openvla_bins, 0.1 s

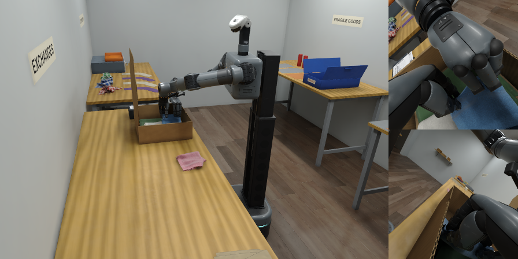R -110 -105 2106, 8 99 6, 24 4 -97, 2, tips 13 32 123, 24 48 124, 6 53 126, -13 49 121. L -198 -98 2085, 7 99 15, 26 13 -96, 4, tips 17 -35 124, 24 -55 125, 6 -55 125, -13 -48 121. Base. Camera 860, 1 -91 -41

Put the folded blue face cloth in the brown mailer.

127 130 133 131 128 129 0 128 128 128 128 128 128 128 128 128 128 128 128 126 130 134 128 128 128 0 128 128 128 128 128 128 128 128 128 128 128 128 128 128 128
